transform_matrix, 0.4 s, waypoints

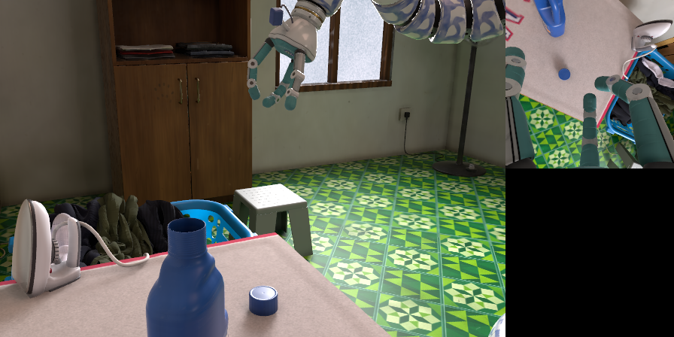R 815 -252 420, 53 4 -85, 7 -100 0, 64, tips 0 -89 144, 14 8 147, -14 8 147. Camera 1183 558 557, -37 -88 -29, -92 39 0
matrix: 0.845 0.067 0.530 0.815 0.056 -0.998 0.036 -0.252 0.531 -0.001 -0.847 0.420; gripper: 0.064; thumb: 0.000 -0.089 0.144; index: 0.014 0.008 0.147; middle: -0.014 0.008 0.147

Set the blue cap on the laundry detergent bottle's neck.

matrix: 0.845 0.067 0.530 0.815 0.056 -0.998 0.036 -0.252 0.531 -0.001 -0.847 0.312; thumb: 0.000 -0.088 0.145
